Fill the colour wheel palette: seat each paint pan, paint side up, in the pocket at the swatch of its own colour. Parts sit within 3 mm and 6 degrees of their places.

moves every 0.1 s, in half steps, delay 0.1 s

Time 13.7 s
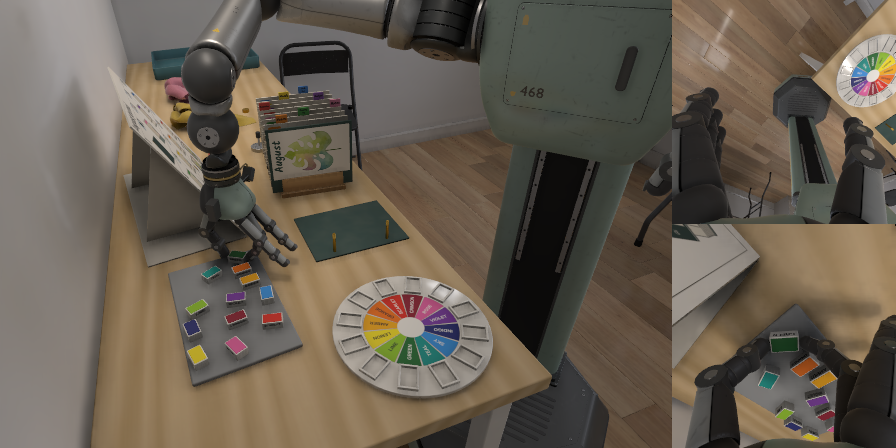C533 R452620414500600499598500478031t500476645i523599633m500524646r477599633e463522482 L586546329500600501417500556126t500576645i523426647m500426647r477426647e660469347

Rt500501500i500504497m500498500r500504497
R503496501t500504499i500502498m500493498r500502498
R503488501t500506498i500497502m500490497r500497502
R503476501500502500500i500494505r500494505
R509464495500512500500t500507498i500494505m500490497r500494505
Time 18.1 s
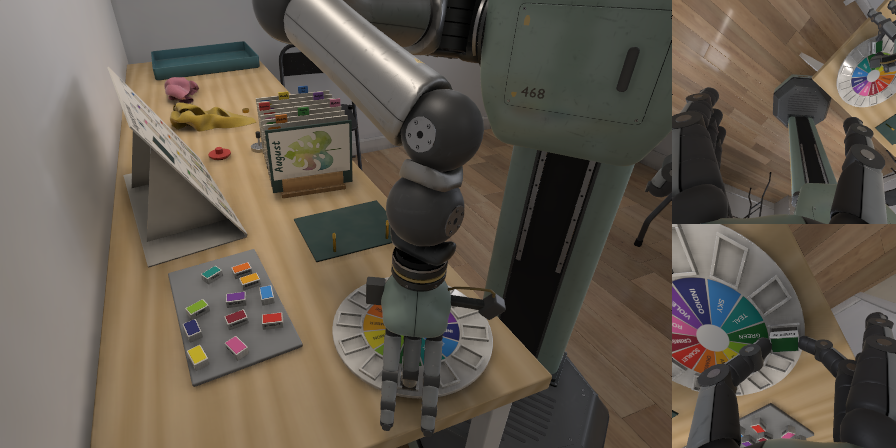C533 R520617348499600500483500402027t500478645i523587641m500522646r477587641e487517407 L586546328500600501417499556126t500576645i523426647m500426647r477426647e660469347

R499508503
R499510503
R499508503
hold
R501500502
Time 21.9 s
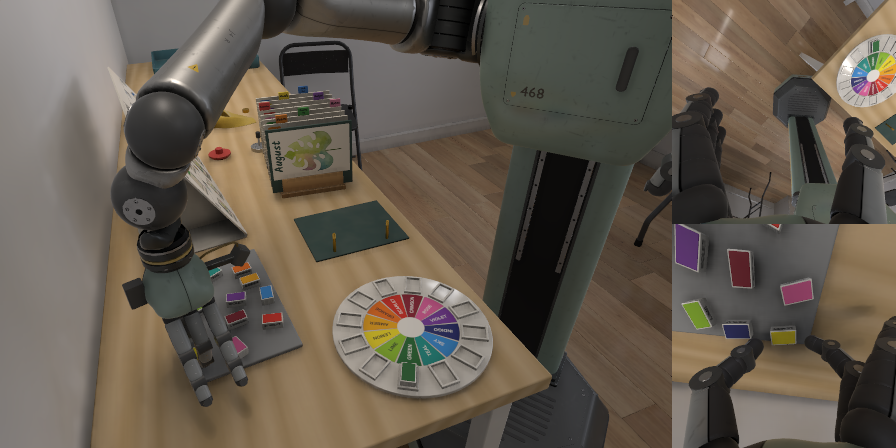C533 R448616358500600500558500419044t500468645i523600631m500530647r477600631e474518423 L586546328500600501417499556126t500576645i523426647m500426647r477426647e660469347

hold
hold
R504500500
hold
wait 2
R500504504t500504500i500502498m500496500r500502498
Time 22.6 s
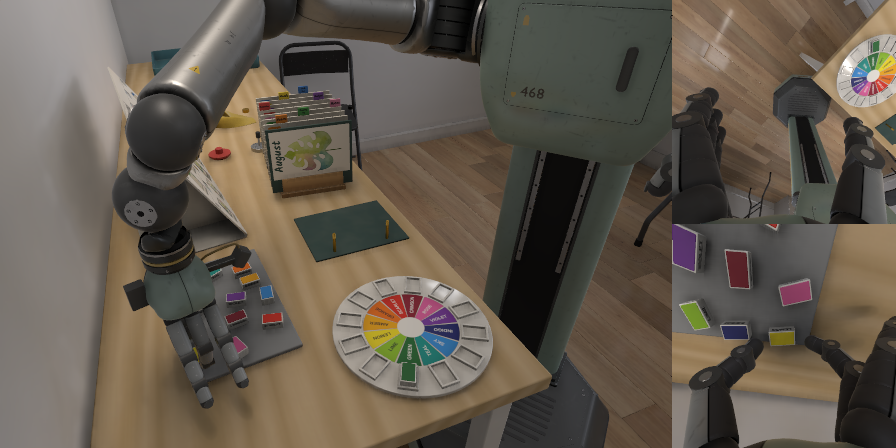C533 R448616357500600500558500419044t500468645i523600631m500530647r477600631e474518423 L586546328500600501417499556126t500576645i523426647m500426647r477426647e660469347

R498510505t500506500m500495500
R500516504500502500500m500495500
R501516502t500506500m500495500
Rt500506500m500495500
R501500502t500506500m500495500
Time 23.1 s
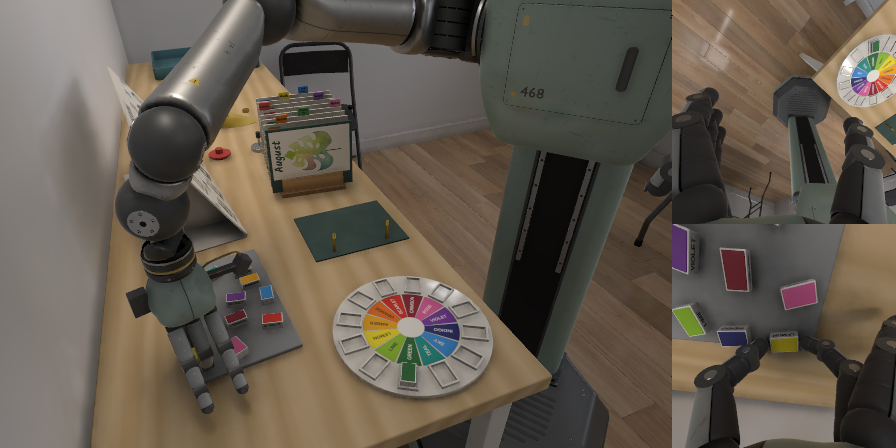C533 R448620358500600500557500418030t500476645i523600632m500523647r477600632e474521423 L586546328500600501417499556126t500576645i523426647m500426647r477426647e660469347

Rt500506500m500495500
Rt500503499m500495499
Rt500505498i500499500m500490497r500499500
Rt500506497i500496503m500489496r500496504
R503488501t500508497i500494505m500488496r500494505
R503476501498498501500i500495503r500495504
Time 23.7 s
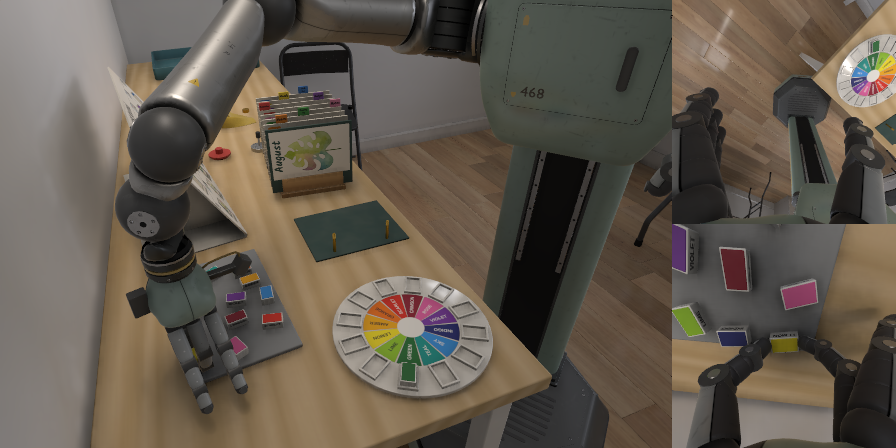C533 R448620358500600500557500418027t500477645i523596635m500522647r477596635e474521423 L586546328500600501417499556126t500576645i523426647m500426647r477426647e660469347

R508462503498488501500i500497502r500495504
R516458505500478500500r500496503
R531466504502470499500i500494503r500497502
R546480506502466499500
R557492507500464500500
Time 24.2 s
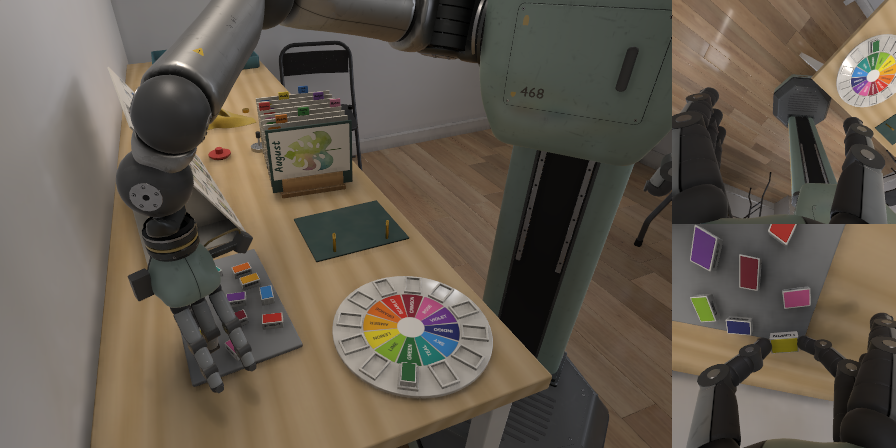C533 R453611358500600500571500430026t500478645i523587641m500522647r477590640e474514426 L586546328500600501417499556126t500576645i523426647m500426647r477426647e660469347

R562498507500464500500i500494503r500499501
R564498507500462500500i500494503e505480504
R564498507500462500500
R564498507500464500500
R564498507499464498500
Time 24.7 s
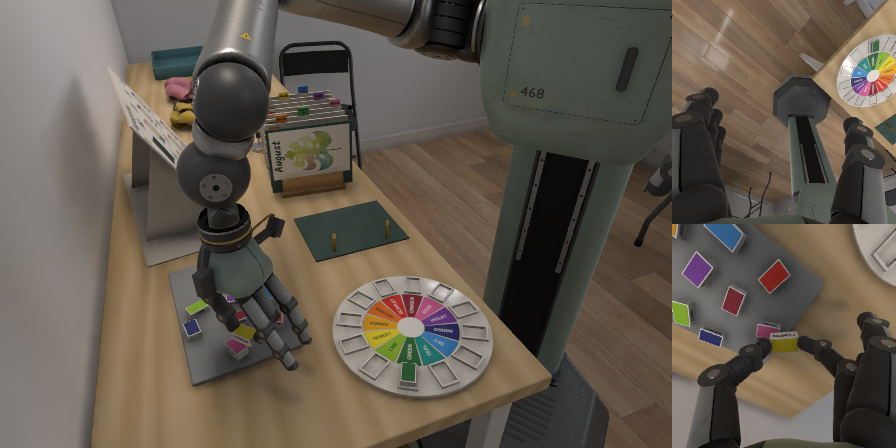C533 R469611360500600500591500459026t500478645i523579644m500522647r477587641e474509429 L586546328500600501417499556126t500576645i523426647m500426647r477426647e660469347

R565500509501464497500e499504498
R564500507502464499500e499510494
R566498507500462500500
R566498507500462500500
R566498507500462500500
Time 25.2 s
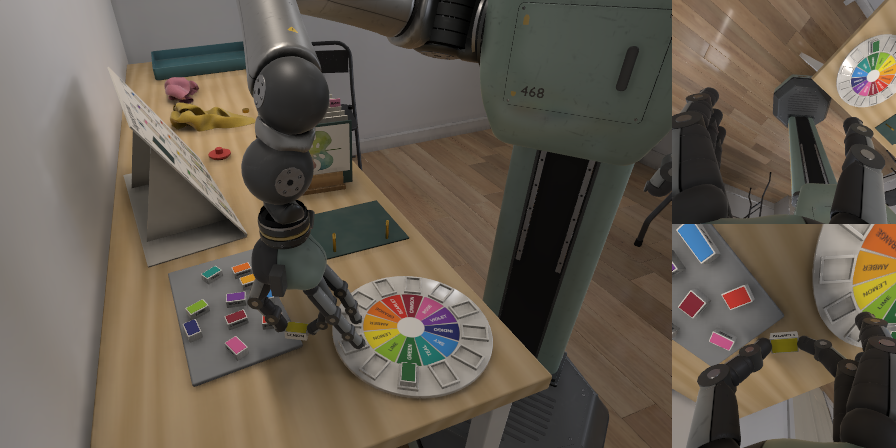C533 R487611361500600500600500493026t500478645i523579645m500522647r477587641e475509428 L586546328500600501417499556126t500576645i523426647m500426647r477426647e660469347

R563500508500464500500
R556508508500464500500
R546518506500464500500
R530520505500470500500
R517516503499476498500
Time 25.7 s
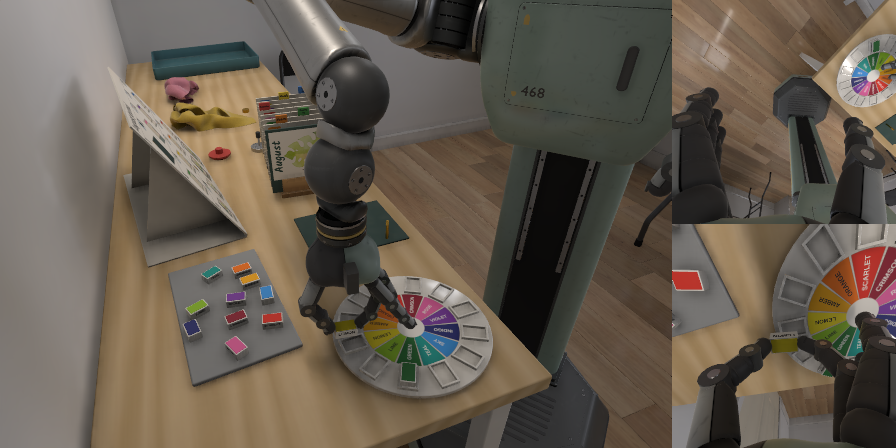C533 R501613363500600500596500527026t500478645i523579645m500522647r477587641e477509424 L586546328500600501417499556126t500576645i523426647m500426647r477426647e660469347

R508510503499486498500
R502504504500496500500
R501500502
hold
hold
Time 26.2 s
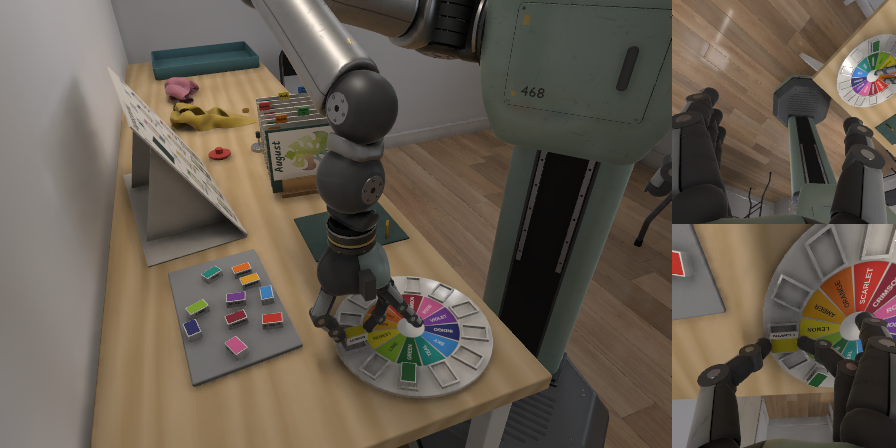C533 R503616363501600500594499535026t500478645i523579645m500522647r477587641e477509424 L586546328500600501417499556126t500576645i523426647m500426647r477426647e660469347

hold
hold
hold
R499498503
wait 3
R499502503
R499506503
R500508504
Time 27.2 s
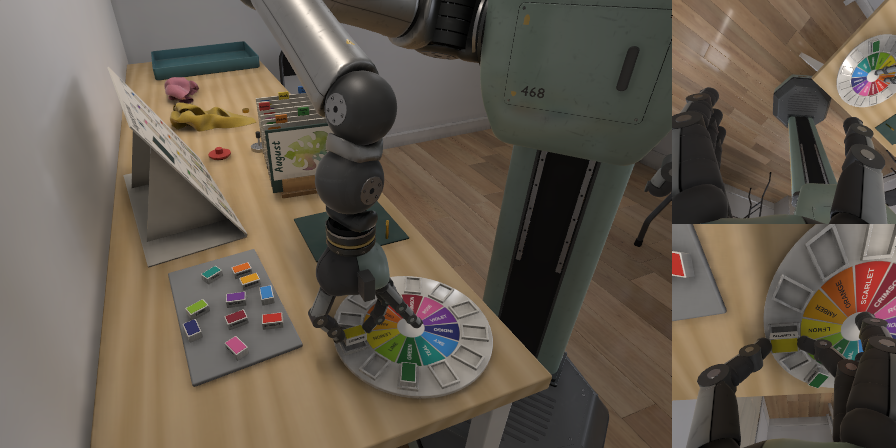C533 R502616363501600500594499534026t500478645i523579645m500522647r477587641e477510424 L586546328500600501417499556126t500576645i523426647m500426647r477426647e660469347

R502510504
R501510502
R501508502e506502490
R501508502
R501508502
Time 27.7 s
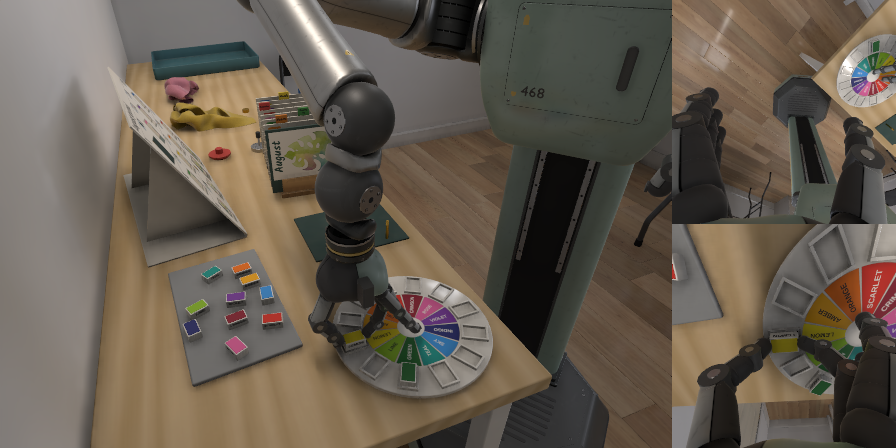C533 R502619363501600500594499534026t500478645i523579645m500522647r477587641e477511423 L586546328500600501417499556126t500576645i523426647m500426647r477426647e660469347

hold
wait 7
Rt500504499m500494498
R501500502t500501500m500499500r500501500
Rt500499500m500501500
hold
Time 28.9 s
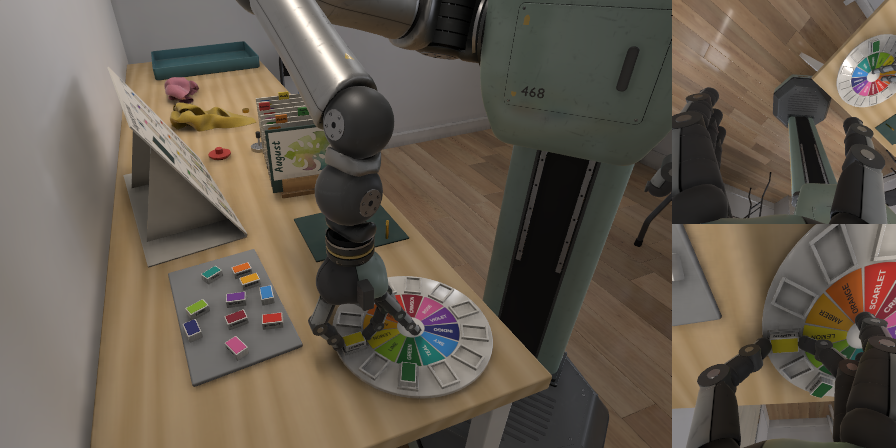C533 R502620363501600500594499534028t500477645i523579645m500523647r477587641e477511423 L586546328500600501417499556126t500576645i523426647m500426647r477426647e660469347

R501498502t500499500m500501500
R501494502t500499500r500499501
R501486502t500495500m500504500r500500501
R499478503t500492500i500511494m500507500r500507495
R493466508i500514492m500505500
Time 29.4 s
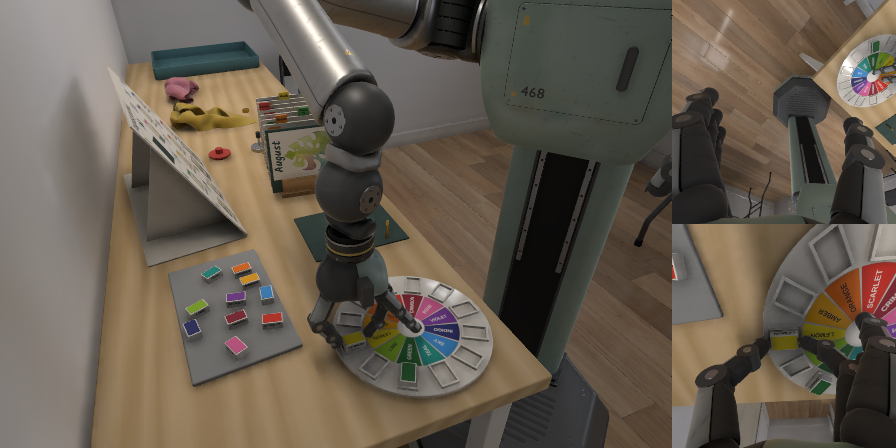C533 R502617363501600500594499534037t500473645i523581644m500527647r477588641e477510424 L586546328500600501417499556126t500576645i523426647m500426647r477426647e660469347

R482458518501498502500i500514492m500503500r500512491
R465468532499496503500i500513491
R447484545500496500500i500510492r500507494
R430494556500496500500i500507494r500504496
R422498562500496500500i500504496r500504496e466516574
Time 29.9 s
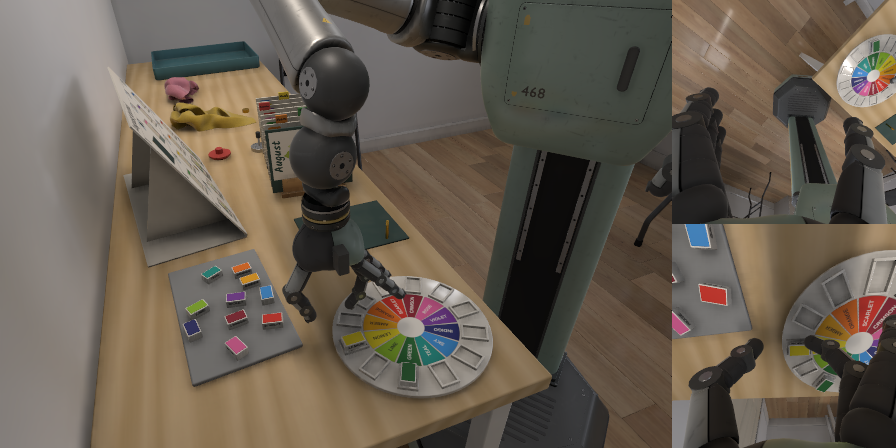C533 R493611371500600500593500537044t500468645i523599632m500530647r477598633e473507433 L586546328500600501417499556126t500576645i523426647m500426647r477426647e660469347

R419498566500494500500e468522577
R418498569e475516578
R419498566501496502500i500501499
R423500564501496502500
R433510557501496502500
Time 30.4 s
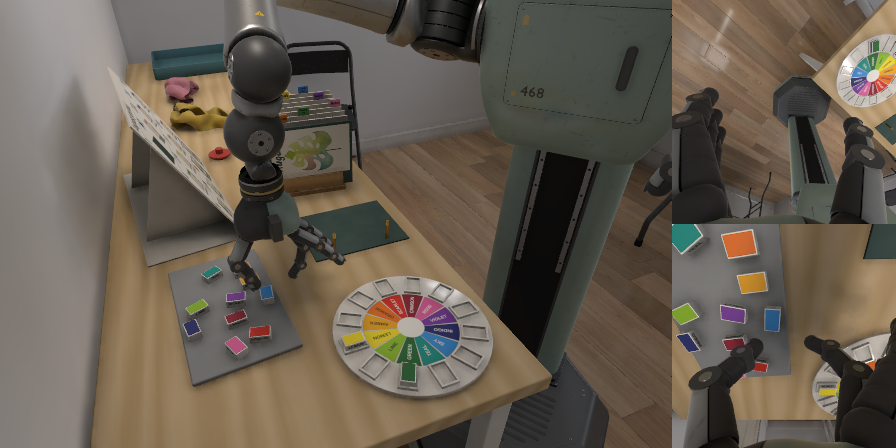C533 R469611390500600500591500541044t500468645i523602629m500530647r477602629e465511458 L586546328500600501417499556126t500576645i523426647m500426647r477426647e660469347

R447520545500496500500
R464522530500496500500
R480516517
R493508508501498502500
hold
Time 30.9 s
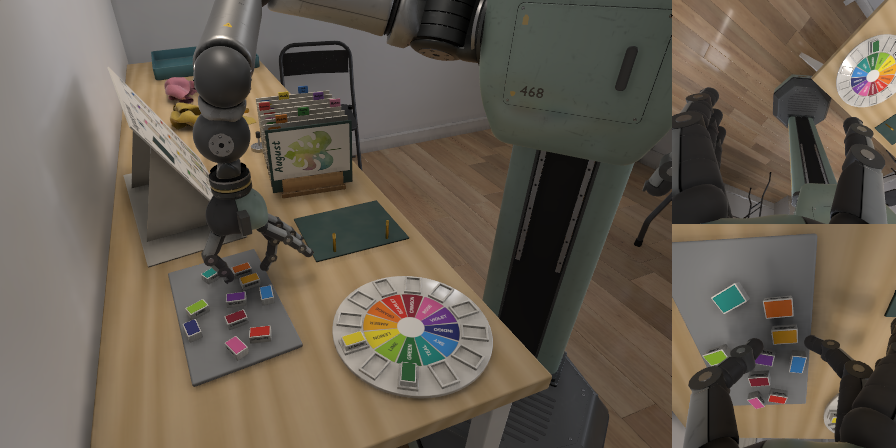C533 R459616397501600500590500544044t500468645i523602629m500530647r477602629e464515465 L586546328500600501417499556126t500576645i523426647m500426647r477426647e660469347

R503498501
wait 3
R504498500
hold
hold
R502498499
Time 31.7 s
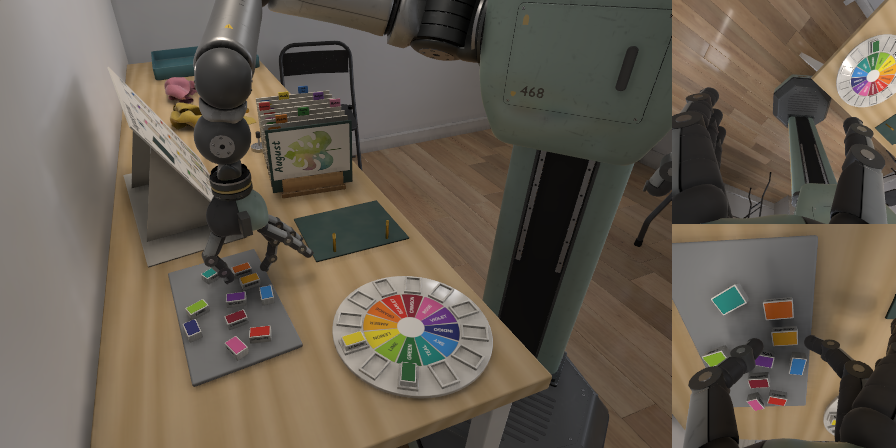C533 R460616397500600500590500544044t500468645i523602629m500530647r477602629e464515465 L586546328500600501417499556126t500576645i523426647m500426647r477426647e660469347

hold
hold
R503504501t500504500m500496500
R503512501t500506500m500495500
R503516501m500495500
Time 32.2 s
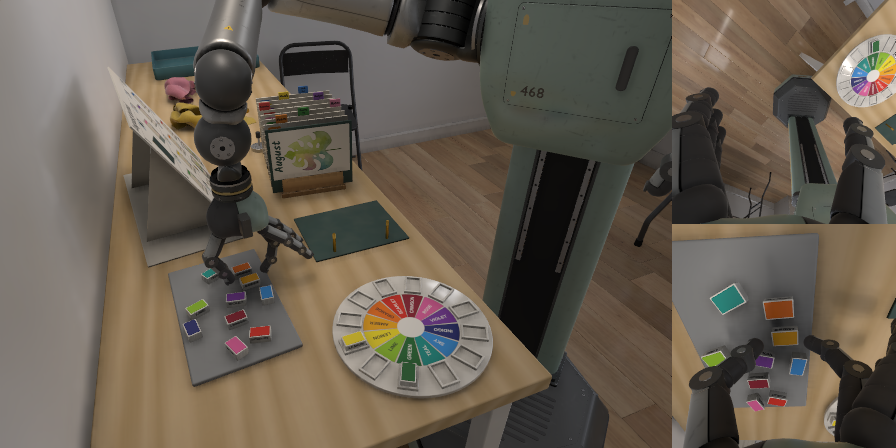C533 R460618397500600500590500544039t500471645i523602629m500527647r477602629e463516464 L586546328500600501417499556126t500576645i523426647m500426647r477426647e660469347

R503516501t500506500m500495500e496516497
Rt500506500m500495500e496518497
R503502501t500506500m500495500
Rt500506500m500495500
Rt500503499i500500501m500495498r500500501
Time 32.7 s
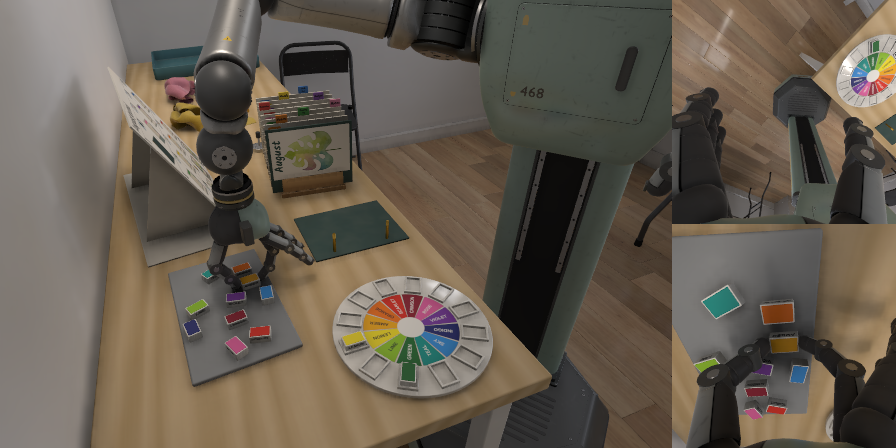C533 R460620397500600500590500544028t500477645i523602629m500522647r477602629e463518464 L586546328500600501417499556126t500576645i523426647m500426647r477426647e660469347

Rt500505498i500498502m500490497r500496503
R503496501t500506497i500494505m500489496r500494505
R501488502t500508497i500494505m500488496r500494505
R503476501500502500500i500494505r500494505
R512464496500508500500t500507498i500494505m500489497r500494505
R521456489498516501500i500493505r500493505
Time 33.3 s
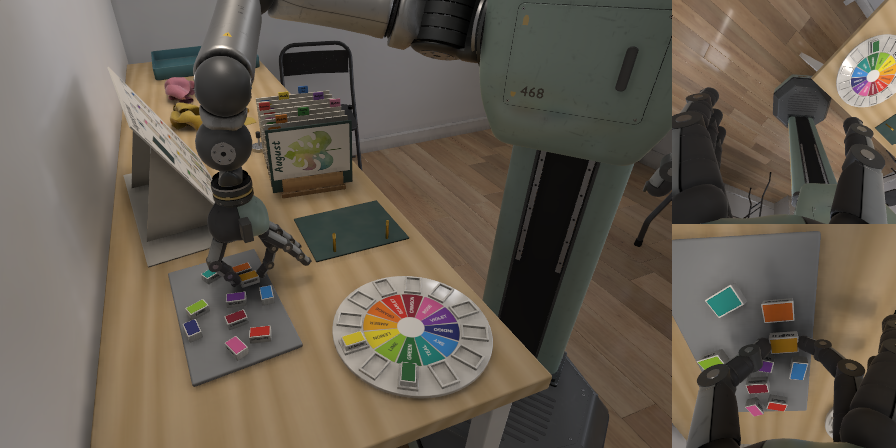C533 R460617397500600500590500543027t500477645i523596635m500521647r477595635e463517465 L586546328500600501417500556126t500576645i523426647m500426647r477426647e660469347

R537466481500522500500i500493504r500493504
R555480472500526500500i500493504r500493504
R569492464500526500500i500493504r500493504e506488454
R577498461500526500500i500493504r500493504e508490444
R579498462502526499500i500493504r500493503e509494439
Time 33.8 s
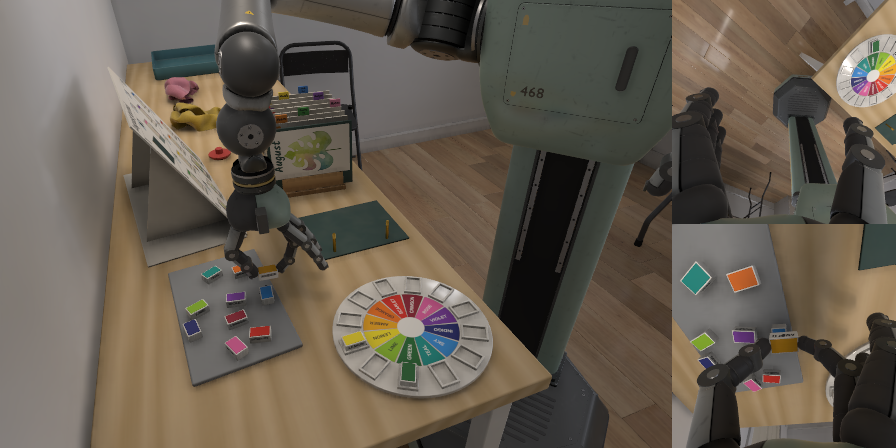C533 R471611391500600500597500525027t500477645i523587641m500521647r477586641e464514459 L586546328500600501417500556126t500576645i523426647m500426647r477426647e660469347

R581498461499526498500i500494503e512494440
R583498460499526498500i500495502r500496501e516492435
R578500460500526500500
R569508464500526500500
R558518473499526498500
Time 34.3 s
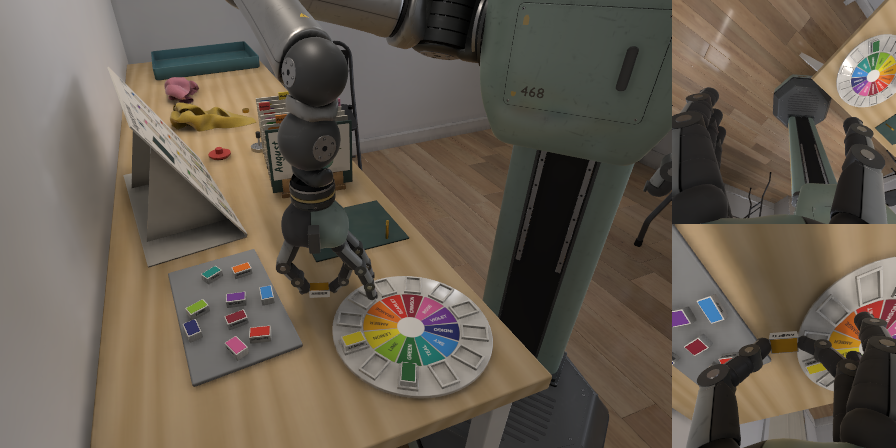C533 R492611380500600500600500501027t500477645i523578645m500521647r477577645e468512443 L586546328500600501417500556126t500576645i523426647m500426647r477426647e660469347

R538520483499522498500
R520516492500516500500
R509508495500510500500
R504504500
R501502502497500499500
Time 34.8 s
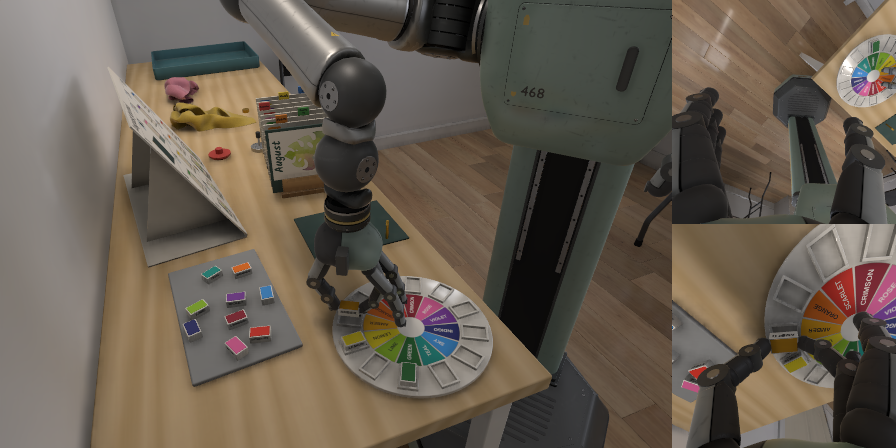C533 R501615375500600501599500483027t500477645i523577645m500521647r477577645e470515434 L586546328500600501417499556126t500576645i523426647m500426647r477426647e660469347

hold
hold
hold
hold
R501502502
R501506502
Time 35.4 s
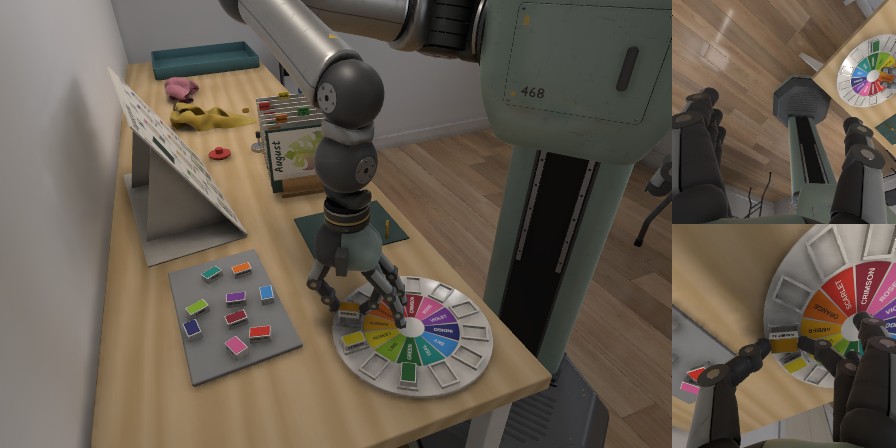C533 R501616375500600500599500483027t500477645i523577645m500521647r477577645e470516434 L586546328500600501417499556126t500576645i523426647m500426647r477426647e660469347

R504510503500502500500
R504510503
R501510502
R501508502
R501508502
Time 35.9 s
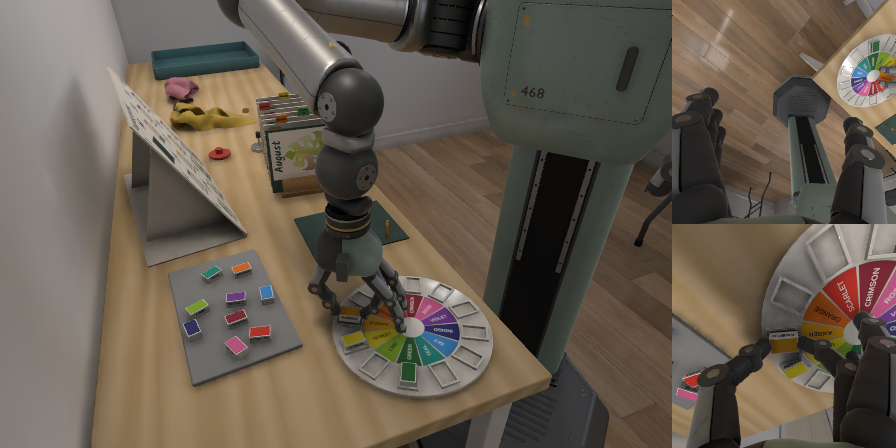C533 R501619375500600500598500482027t500477645i523577645m500521647r477577645e469517434 L586546328500600501417499556126t500576645i523426647m500426647r477426647e660469347

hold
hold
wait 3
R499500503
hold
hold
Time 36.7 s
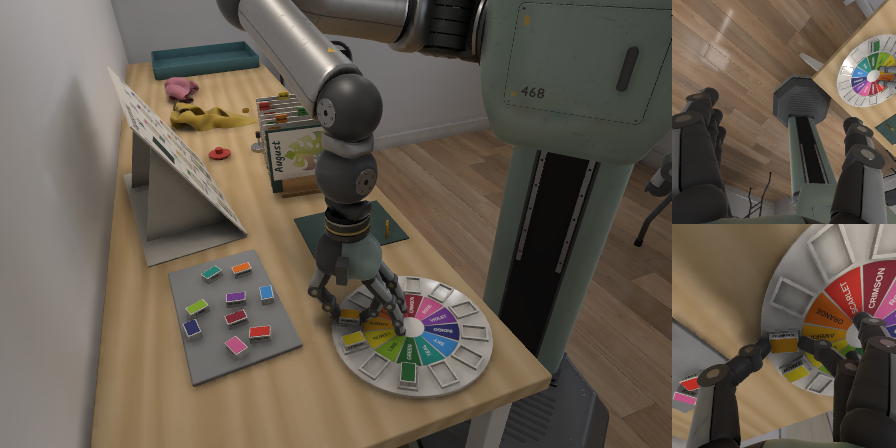C533 R501620375500600500598500482027t500477645i523577645m500521647r477577645e469518434 L586546328500600501417499556126t500576645i523426647m500426647r477426647e660469347

R501500502501500502500m500490497
R501502502t500503500m500495499
Rt500499500m500500501
R501500502m500501500
R499498503m500501500
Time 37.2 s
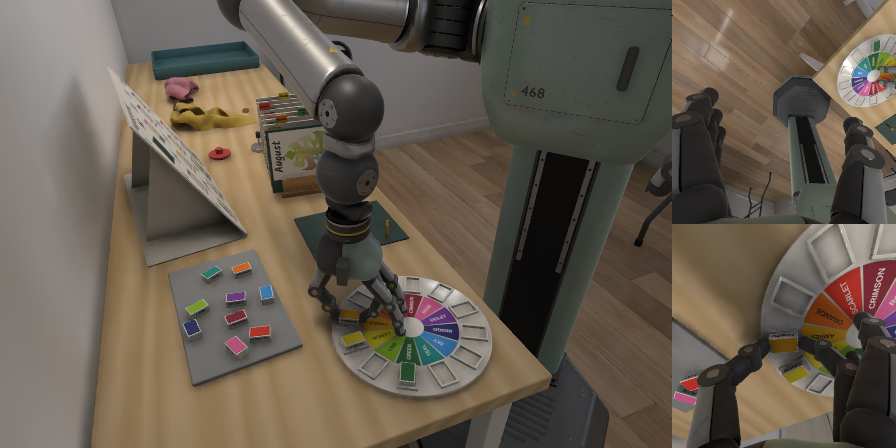C533 R501620375500600500598500482029t500476645i523577645m500522647r477577645e470518433 L586546328500600501417499556126t500576645i523426647m500426647r477426647e660469347

R501496502t500499500m500501500
R501488502t500498500i500505498m500502500r500505498
R501476502500498500500t500494500i500508496m500506500r500508496
R492464502500490500500t500493500i500514492m500507500r500516492
R479460502500480500500i500514492r500516491e501472515
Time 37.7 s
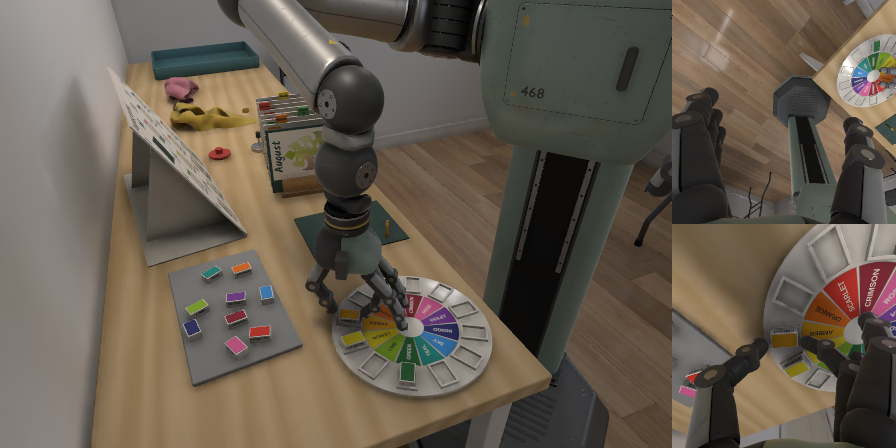C533 R501616375500600500599500483036t500473645i523583643m500526647r477583642e469517434 L586546328500600501417499556126t500576645i523426647m500426647r477426647e660469347

R454468501500474500500i500513492m500502500r500512492
R431482502500470500500i500511492r500509493
R411492501500468500500i500507494r500507494
R402496501500466500500i500505496
R397498501501466502500
